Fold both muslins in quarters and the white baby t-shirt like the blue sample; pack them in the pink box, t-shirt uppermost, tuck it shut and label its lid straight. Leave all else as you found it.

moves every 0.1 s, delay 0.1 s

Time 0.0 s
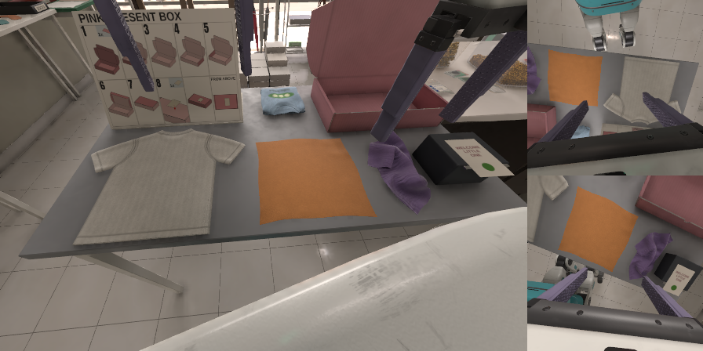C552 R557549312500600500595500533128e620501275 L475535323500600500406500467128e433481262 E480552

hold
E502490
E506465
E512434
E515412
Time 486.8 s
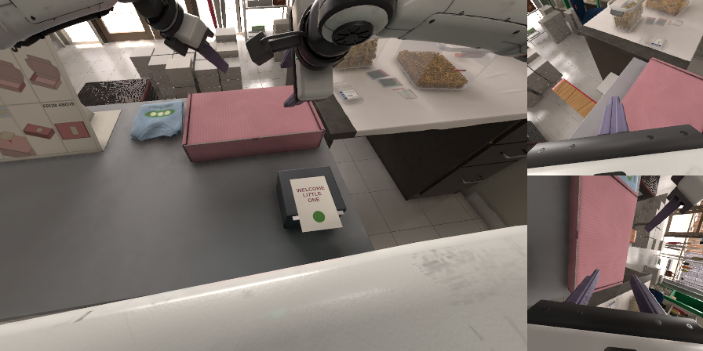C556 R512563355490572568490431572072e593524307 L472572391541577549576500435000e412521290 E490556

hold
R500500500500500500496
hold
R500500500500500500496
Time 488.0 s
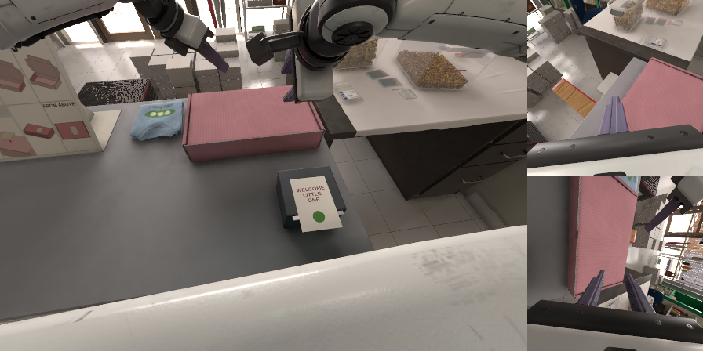C556 R512563355490572568490431572048e593524307 L472572391541577549576500435000e412521290 E490556

hold
R500500500500500500495 B499500500
B493500500
B483500500
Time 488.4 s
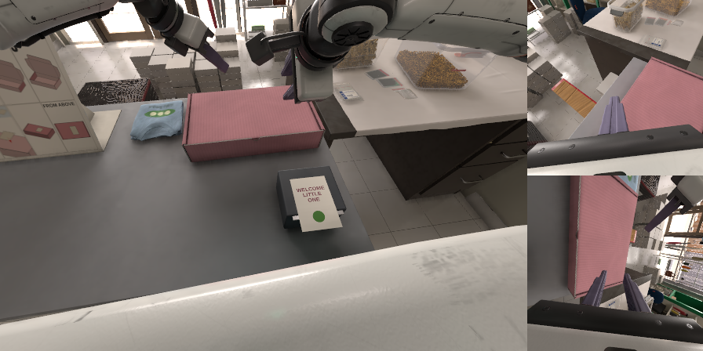C556 R512563355490572568490431572039e593524306 L472572391541577548576500435000e412521290 E490556

B471500499
B460500499
B450500499
B444500499
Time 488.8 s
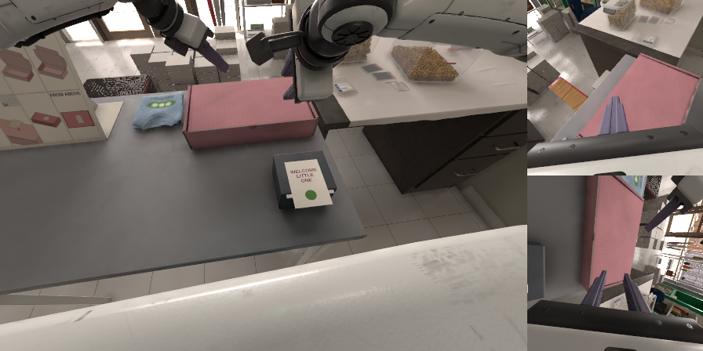C556 R512563355490572568490431572039e593524307 L472572391542577548576500435000e412521290 E490556

B439500499
B436500499
B436500499
B438500499
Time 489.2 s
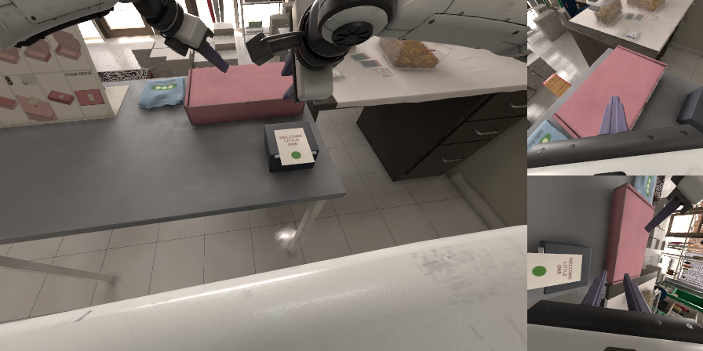C556 R512563355490572569490431572039e593524307 L472572391541577549576500435000e412521291 E490556

B442500500
B447500500
B455500499
B464500499
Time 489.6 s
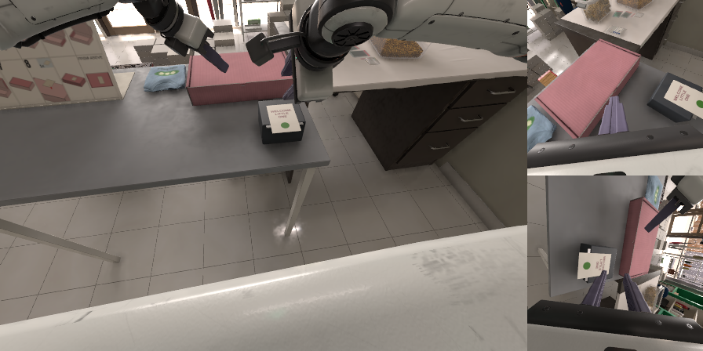C556 R512563355490572569490431571039e593524307 L472571391541577549576500435000e412521291 E490556

B475500500
B486500500
hold
hold
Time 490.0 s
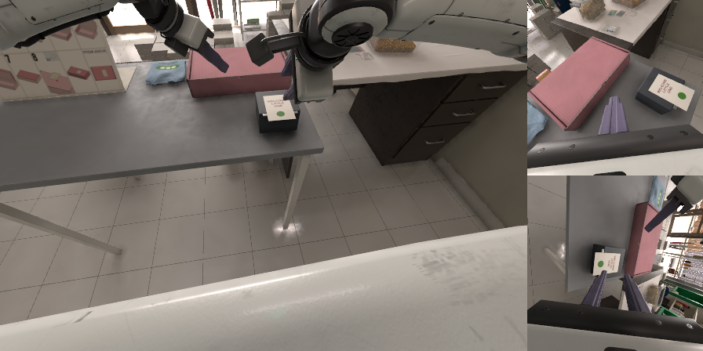C556 R512563355490572569490431571039e593524307 L472571391541577549576500435000e412521291 E490556

hold
hold
hold
hold
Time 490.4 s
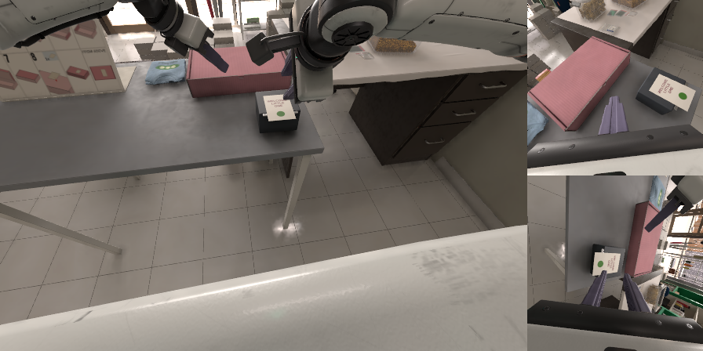C556 R512563355490572568490431572039e593524307 L472572391541577549576500435000e412521290 E490556

R500502499501500500496
R500504497503500500500
R501508494507500501500
R502511492510501501500
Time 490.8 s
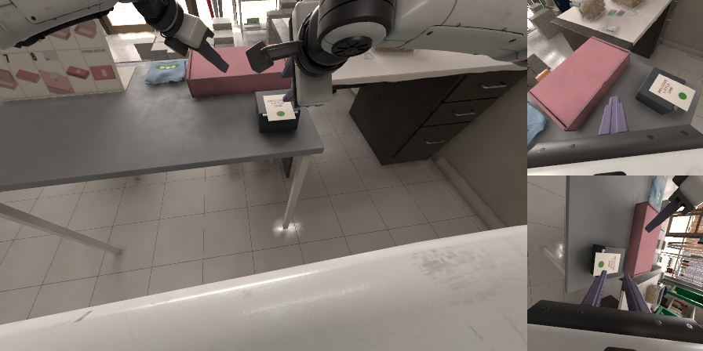C556 R512565353490568572491427568035e594525307 L472572391541577549576500435000e412521290 E490556

R502514491512501501500
R500516490514500502500
R500517490515500502500
R500517492515501502496
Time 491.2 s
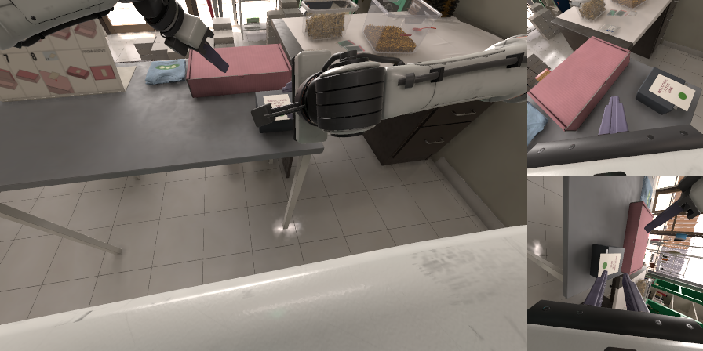C556 R513572349489552585493414551035e593532308 L472572391541577549576500435000e412521290 E490556

R500516495515501502500
R500516497515500502500
R500516499515500502500e489521503
R500515500516500502500e487520503
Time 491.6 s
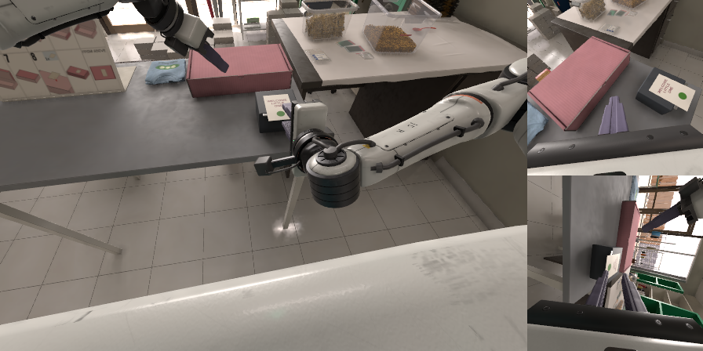C556 R513579348489531595496405530031e589542310 L472572391541577549576500435000e412521290 E490556

R500515501516500502500e489522502
R500515501515500502500e491527499
R499513501513500502500e495531495
R499510501511500501500e499528493
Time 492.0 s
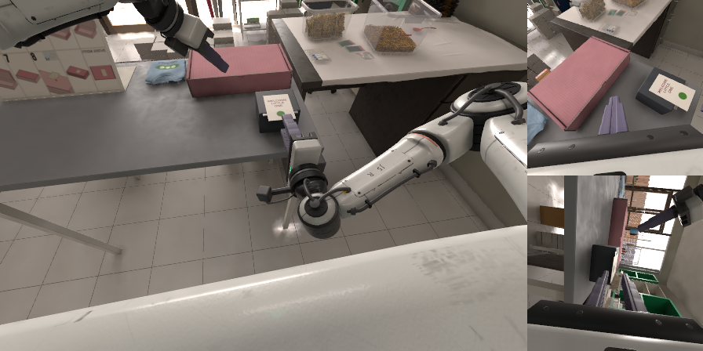C556 R513586348488508599499400508031e585554309 L472572391541577549576500435000e412521290 E490556

R500507501508500501500e501520494
R500504501504500501500e502512495
hold
hold
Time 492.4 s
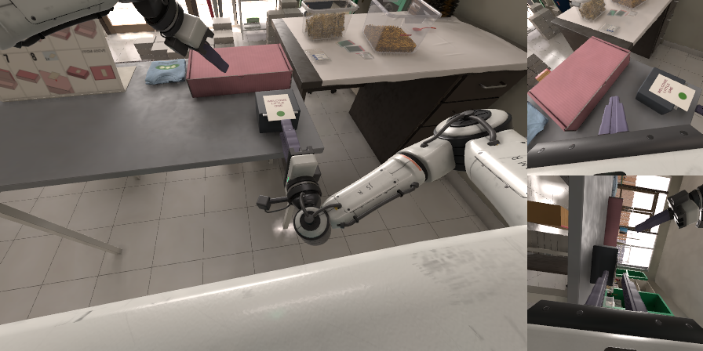C556 R513588348488500599500400500031e585560307 L472572391541577549576500435000e412521290 E490556

hold
R500500500
R500500500501500500496
R500500502
R499500505e505504497
